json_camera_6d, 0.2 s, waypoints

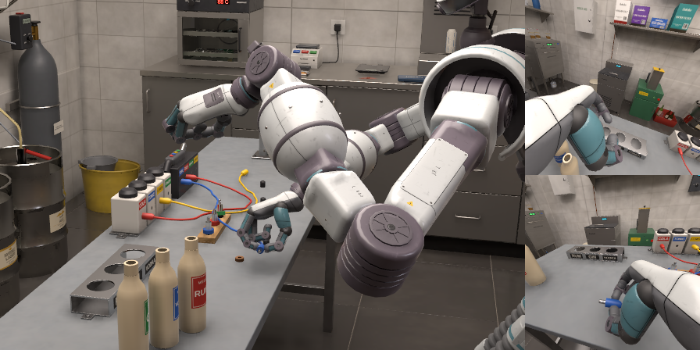R -4 188 1963, -16 94 -29, -97 -9 23, 2, tips 23 42 133, 27 73 134, 9 55 80. L -144 -78 1688, -23 57 79, 94 -10 34, 14, tips 24 -34 133, 26 -82 135, 9 -55 92. Base. Camera 1586, 1 -96 -28
{"right": {"position": [-0.004, 0.188, 1.963], "rotation": [-0.192, -0.320, -0.928, -0.968, -0.094, 0.233], "gripper": 0.002, "thumb": [0.023, 0.042, 0.133], "index": [0.027, 0.073, 0.134], "middle": [0.009, 0.055, 0.080]}, "left": {"position": [-0.144, -0.078, 1.688], "rotation": [-0.269, -0.819, 0.507, 0.935, -0.096, 0.340], "gripper": 0.014, "thumb": [0.024, -0.034, 0.133], "index": [0.026, -0.082, 0.135], "middle": [0.009, -0.055, 0.092]}, "base": [0.000, 0.000, 0.000]}

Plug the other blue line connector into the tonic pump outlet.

{"right": {"position": [-0.003, 0.151, 1.983], "rotation": [-0.192, -0.320, -0.928, -0.968, -0.094, 0.233], "gripper": 0.000, "thumb": [0.025, 0.052, 0.129], "index": [0.028, 0.064, 0.131], "middle": [0.009, 0.055, 0.079]}, "left": {"position": [-0.144, -0.077, 1.689], "rotation": [-0.271, -0.818, 0.507, 0.934, -0.097, 0.343], "gripper": 0.014, "thumb": [0.024, -0.033, 0.133], "index": [0.026, -0.083, 0.135], "middle": [0.009, -0.055, 0.092]}, "base": [0.000, 0.000, 0.000]}
